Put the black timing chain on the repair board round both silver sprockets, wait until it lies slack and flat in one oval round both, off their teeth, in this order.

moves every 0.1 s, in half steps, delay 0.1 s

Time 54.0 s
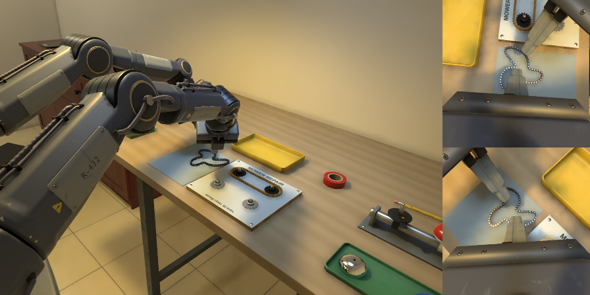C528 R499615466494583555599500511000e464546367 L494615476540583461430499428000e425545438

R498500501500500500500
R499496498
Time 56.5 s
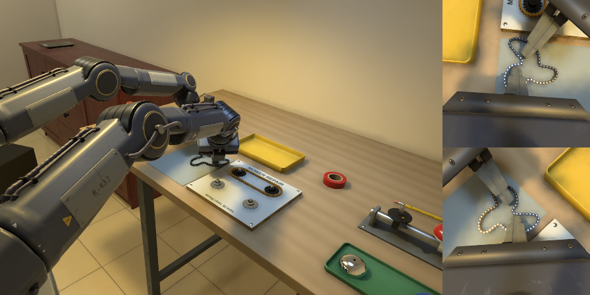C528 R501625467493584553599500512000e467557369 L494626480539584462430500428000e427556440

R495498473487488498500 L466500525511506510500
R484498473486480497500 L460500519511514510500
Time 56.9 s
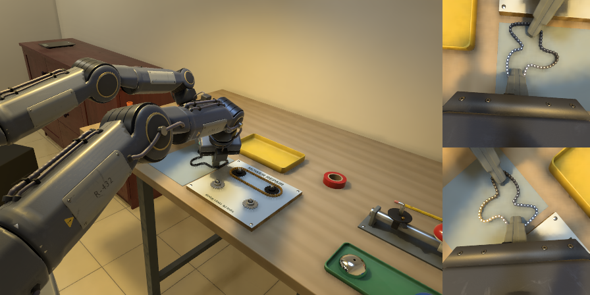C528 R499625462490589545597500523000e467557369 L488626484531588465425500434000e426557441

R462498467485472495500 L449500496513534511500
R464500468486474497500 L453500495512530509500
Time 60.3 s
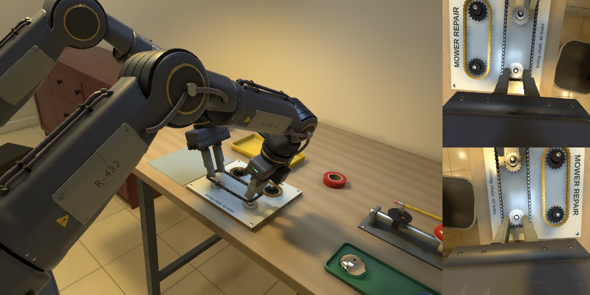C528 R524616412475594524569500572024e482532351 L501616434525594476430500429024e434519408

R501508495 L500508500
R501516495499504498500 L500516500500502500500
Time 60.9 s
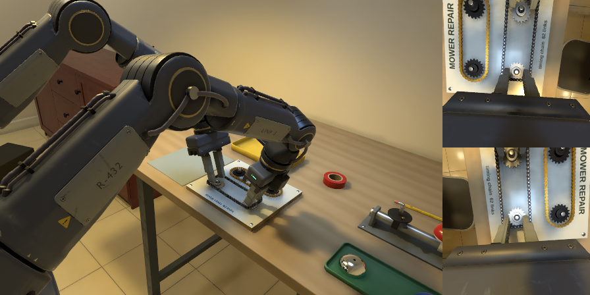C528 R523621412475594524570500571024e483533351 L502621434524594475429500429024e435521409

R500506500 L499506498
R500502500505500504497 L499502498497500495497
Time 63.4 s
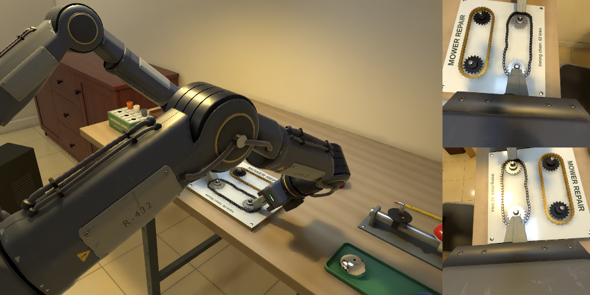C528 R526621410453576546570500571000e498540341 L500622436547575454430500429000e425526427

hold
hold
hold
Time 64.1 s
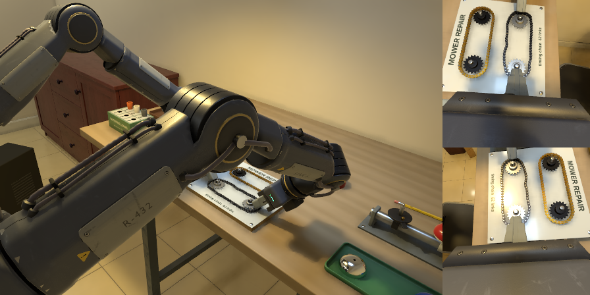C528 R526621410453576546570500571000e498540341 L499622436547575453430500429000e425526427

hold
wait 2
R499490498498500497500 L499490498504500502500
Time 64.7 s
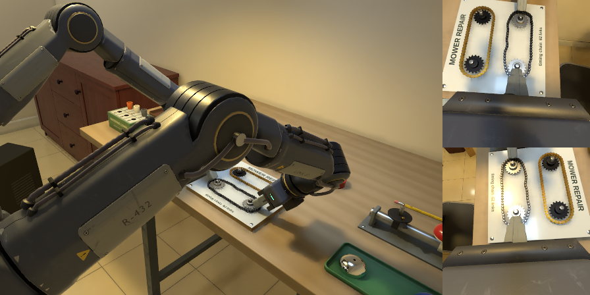C528 R526620410455577544570500571000e497538341 L500620436545577455430500429000e425524425

R506444490483500482540 L491444505517500518540
R513430483479500477540e457456514 L483430515522500522540
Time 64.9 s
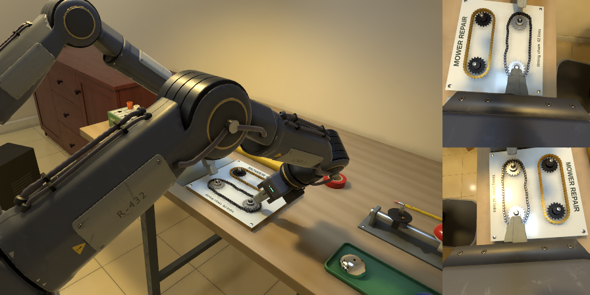C528 R527612409461584538570500571009e493534342 L498613437538584462430500429019e425520420

R519426477477500477540 L476426519523500523540
R519438477480500482540 L477438521520500518540
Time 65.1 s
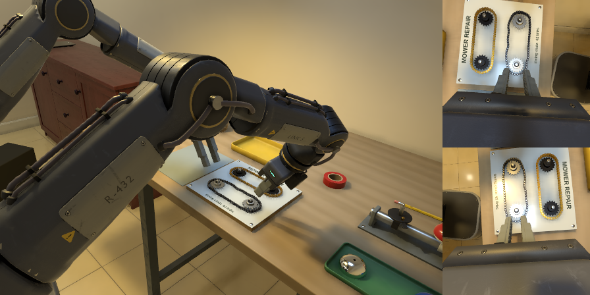C528 R529605406468590531570500571038e488529343 L496605439531590469430500429047e425515415

R517456481485500486540 L482456517515500514540
R509476488492500491540 L490476511508500509540
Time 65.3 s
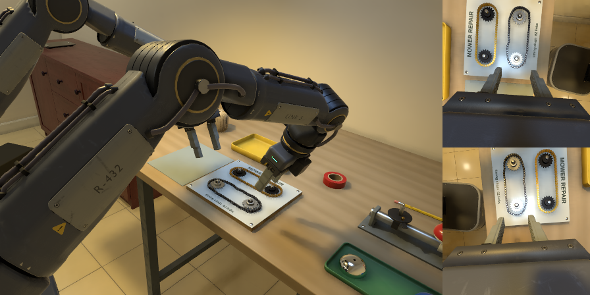C528 R531602405472592528571500571059e486527343 L495602441528592472430500429069e424513412

R501490495497500495540 L496492500503500505540
R499498498499500498536 L498498497501500502526
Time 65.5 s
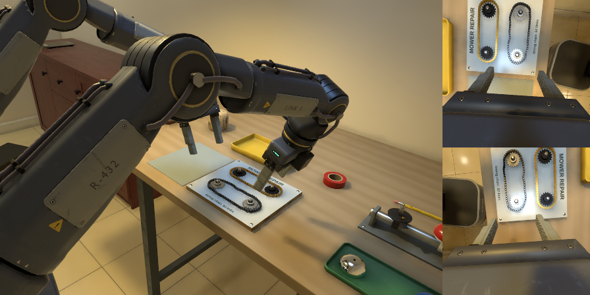C528 R531601404474593526571500571095e485526344 L494601441526593473430500429105e424512411

hold
hold
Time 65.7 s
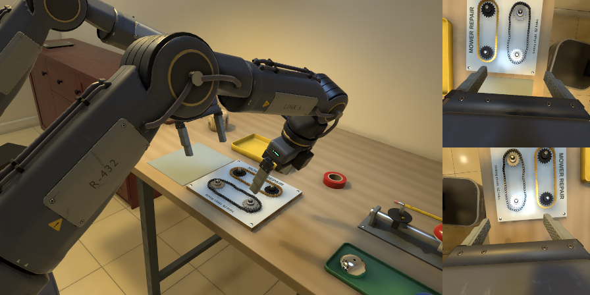C528 R531601405474593526570500571110e485526344 L494601441526593474430500429109e425512411

hold
hold
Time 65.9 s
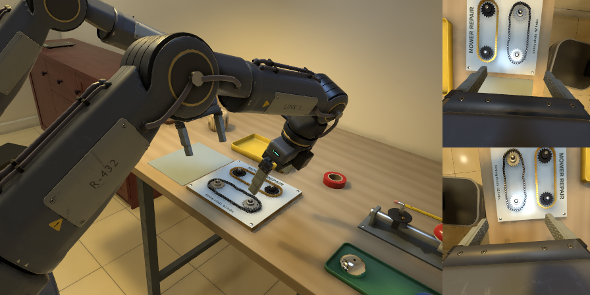C528 R531601405474593526570500571110e485526344 L494601441526593474430500429109e425512411

hold
hold
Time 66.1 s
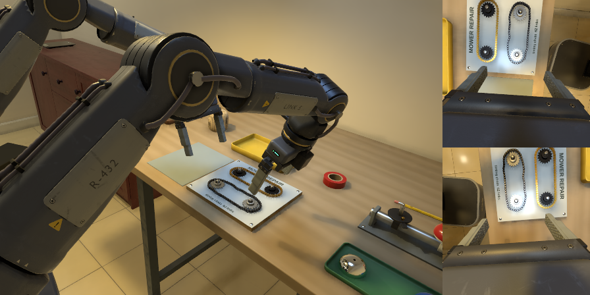C528 R531601405474593526570500571110e485526344 L494601441526593473430500429109e425512411

hold
hold
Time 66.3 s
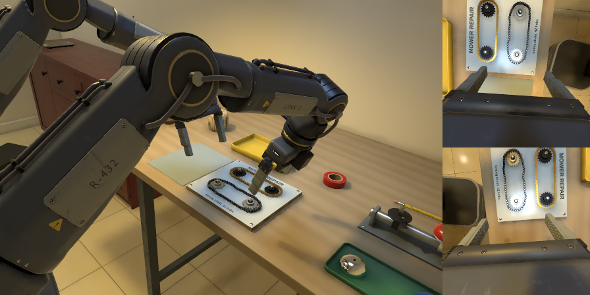C528 R531601405474593526570500571110e485526344 L494601441526593473430500429109e425512411

hold
hold
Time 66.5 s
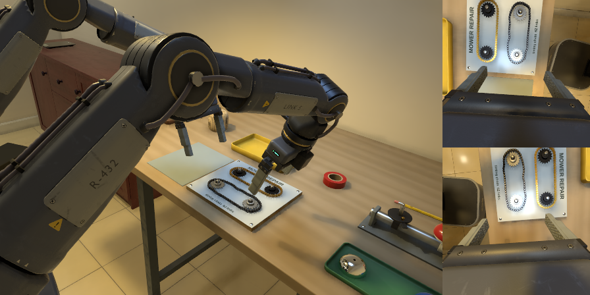C528 R531601405474593526570500571110e485526344 L494601441526593473430500429109e425512411

hold
hold
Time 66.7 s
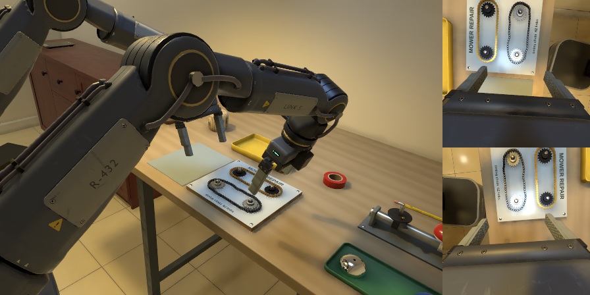C528 R531601405474593526570500571110e485526344 L494601441526593473430500429109e425512411

hold
hold
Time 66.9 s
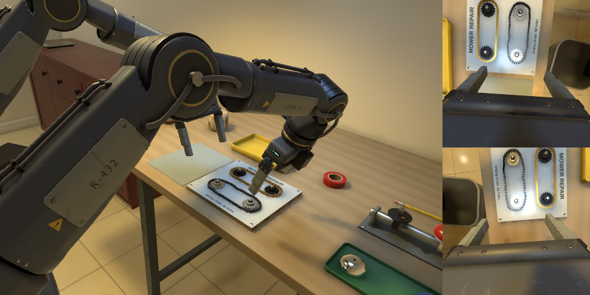C528 R531601405474593526570500571110e485526344 L494601441526593473430500429109e425512411

hold
hold
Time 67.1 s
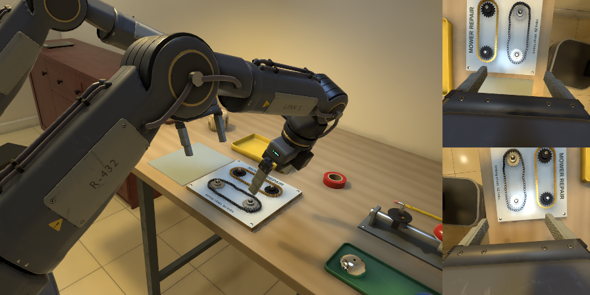C528 R531601405474593526570500571110e485526344 L494601441526593473430500429109e425512411

hold
hold
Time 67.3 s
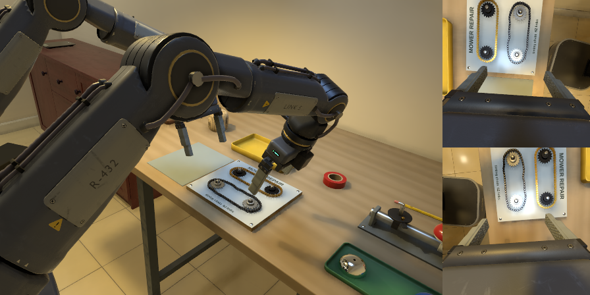C528 R531601405474593526570500571110e485526344 L494601441526593473430500429109e425512411

hold
hold
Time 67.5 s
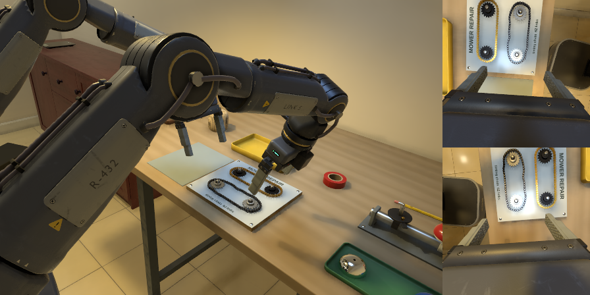C528 R531601405474593526570500571110e485526344 L494601441526593473430500429109e425512411

hold
hold
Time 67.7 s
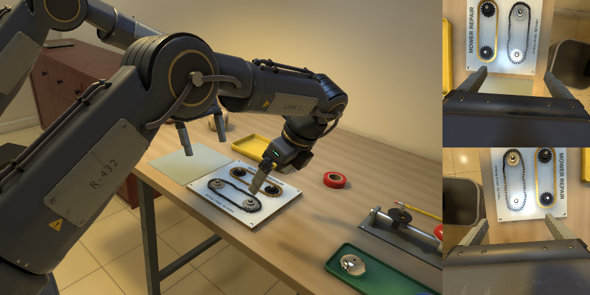C528 R531601405474593526570500571110e485526344 L494601441526593473430500429109e425512411

hold
hold
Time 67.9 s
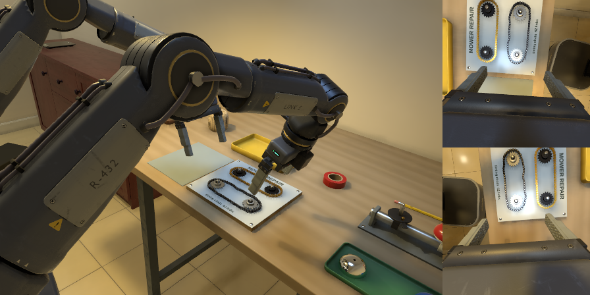C528 R531601405474593526570500571110e485526344 L494601441526593473430500429109e425512411

hold
hold
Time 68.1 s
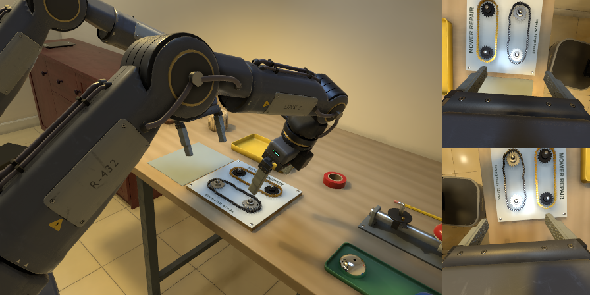C528 R531601405474593526570500571110e485526344 L494601441526593473430500429109e425512411

hold
hold
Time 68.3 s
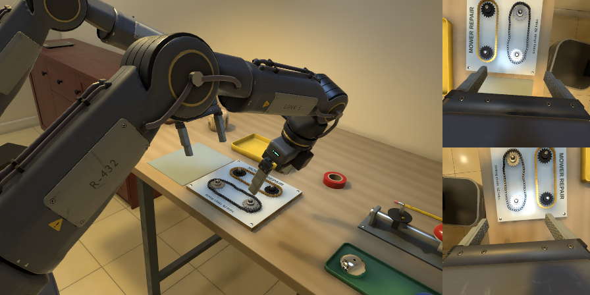C528 R531601405474593526570500571110e485526344 L494601441526593473430500429109e425512411

hold
hold
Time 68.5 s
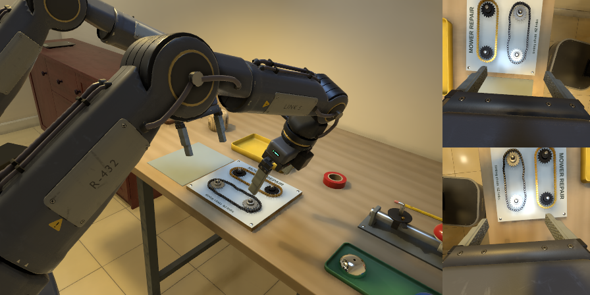C528 R531601405474593526570500571110e485526344 L494601441526593473430500429109e425512411

done
